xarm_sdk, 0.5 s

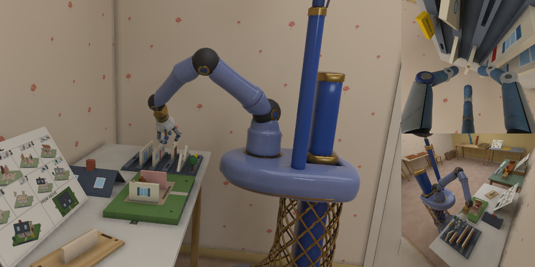R 489 -170 123, -10 -64 -76, 97 -23 6, 42, tips 0 -29 147, 25 15 146, -25 14 146. Base. Camera 157 1310 522, 12 -96 -24, -99 -14 5
arm.set_servo_cartesian([488.7, -169.7, 122.9, 175.6, 39.9, 73.9])
arm.set_gripper_position(252)
arm.move_thumb(0.0, -29.1, 146.6)
arm.move_index(25.0, 14.8, 146.2)
arm.move_middle(-25.2, 14.3, 146.2)
base.move(0.0, 0.0, 0.0)

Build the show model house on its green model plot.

arm.set_servo_cartesian([492.4, -256.0, 108.7, 180.0, 38.5, 90.6])
arm.move_thumb(0.0, -28.9, 146.3)
arm.move_index(25.1, 14.8, 146.2)
arm.move_middle(-25.2, 14.4, 146.0)
base.move(0.0, -0.1, 0.0)
